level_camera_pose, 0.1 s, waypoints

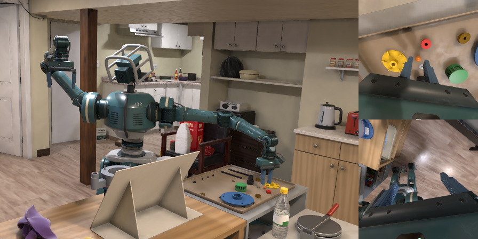R -571 185 1774, 0 100 0, -100 0 6, 110. L 465 605 1712, 0 100 -1, -93 0 -38, 28. Base. Camera 652, 1 18 98, 100 -5 0
R357546694500600500400500506110 L616651678500600499407500462028 B500500500

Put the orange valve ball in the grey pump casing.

L616652678500600499407500462028 B500499500
